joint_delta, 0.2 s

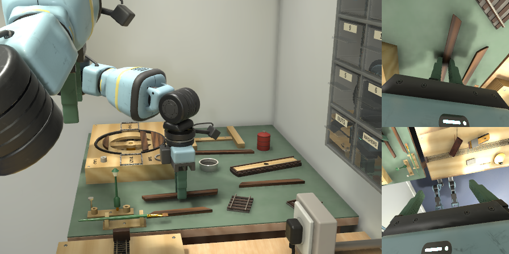R joints 135 25 -67 103 -69 115 -95, 422 -95 1119, 0 0 -100, 0 -100 0, 110. L joints 116 26 -95 69 89 -82 -135, 627 190 819, 0 0 -100, 3 -100 0, 16. Torso joints 365. Base. Camera 479 -835 1316, 16 94 -31, 99 -17 0

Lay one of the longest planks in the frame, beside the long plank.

L506501504502503491500495 B500500500
